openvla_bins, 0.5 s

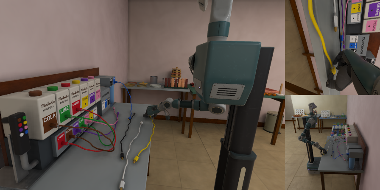R 57 179 1264, -17 54 83, -98 1 -20, 16, tips 17 25 107, 17 69 108, 6 44 74, -10 40 66, -22 39 59. Base. Camera 1290, 3 -97 -23

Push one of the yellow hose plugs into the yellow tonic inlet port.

128 129 128 128 128 128 17 128 131 128 129 122 128 128 128 128 128 128 128 128 128 128 128 128 128
